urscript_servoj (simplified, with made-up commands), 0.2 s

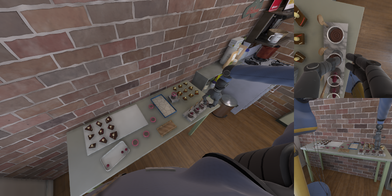R joints 94 76 -122 94 -63 -1 -98, 605 -702 106, 0 0 -100, -90 -43 1, 14, tips 0 -19 177, 15 17 178, -15 18 178. Torso joints 921. Base. Camera 131 -26 883, 64 -12 -76, -19 -98 -1
servoj([1.6445, 1.3328, -2.1261, 1.6393, -1.0912, -0.0237, -1.7152])
rq_move(231)
set_thumb([0.000, -0.019, 0.177])
set_index([0.015, 0.017, 0.178])
set_middle([-0.015, 0.018, 0.178])
set_torso([0.921])
set_base([0.000, 0.000, 0.0000])

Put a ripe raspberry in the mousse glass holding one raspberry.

servoj([1.6204, 1.3210, -2.1271, 1.6239, -1.0677, -0.0216, -1.7091])
set_base([0.000, 0.000, 0.0002])
